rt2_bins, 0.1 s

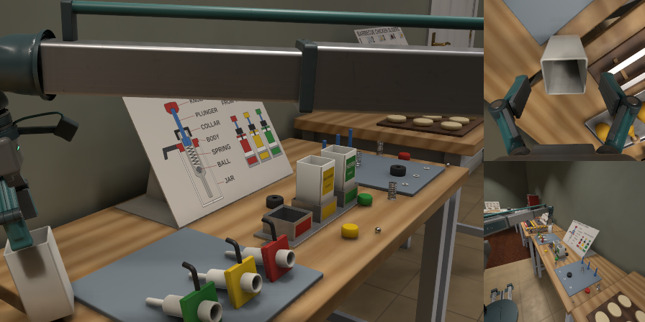R 840 589 134, -11 -16 -98, -81 59 -1, 85. Base. Camera 224 931 425, 57 -77 -29, -80 -59 -1

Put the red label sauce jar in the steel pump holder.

0 128 128 128 128 128 128 29 128 128 128
